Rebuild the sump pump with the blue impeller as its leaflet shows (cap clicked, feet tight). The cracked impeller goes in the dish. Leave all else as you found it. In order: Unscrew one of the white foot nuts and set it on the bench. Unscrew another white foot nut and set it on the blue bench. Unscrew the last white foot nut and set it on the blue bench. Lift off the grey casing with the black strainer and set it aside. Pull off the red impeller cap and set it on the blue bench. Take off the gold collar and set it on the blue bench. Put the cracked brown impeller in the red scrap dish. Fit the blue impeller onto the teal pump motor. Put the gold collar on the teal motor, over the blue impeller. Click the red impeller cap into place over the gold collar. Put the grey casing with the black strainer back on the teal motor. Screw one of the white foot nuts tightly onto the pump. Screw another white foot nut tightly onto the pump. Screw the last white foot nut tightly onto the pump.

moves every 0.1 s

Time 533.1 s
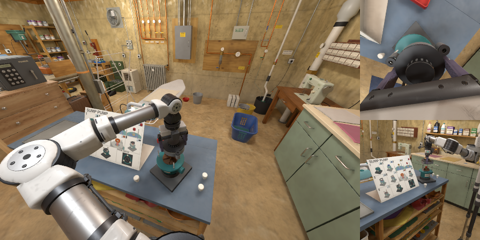C535 R495612351500600500594500535105e427558291

R546501523
R548501524500500500500
R548502524
R547507523
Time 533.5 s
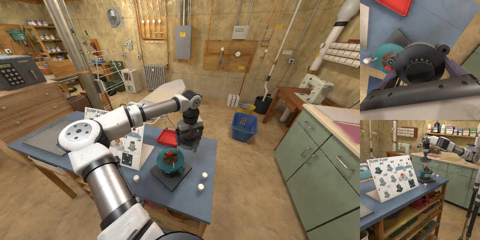C535 R514613361500600500594500535105e441556308

R543514521
R531528516
R518542510
R508551505
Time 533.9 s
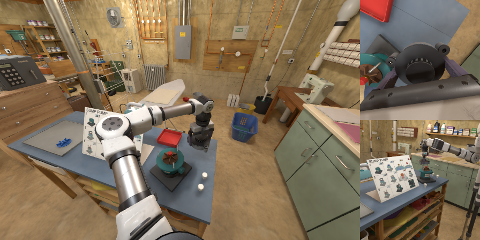C535 R528624368500600500594500535105e452562318

R503552502e502530508
R500552500
R499550500
R499539500
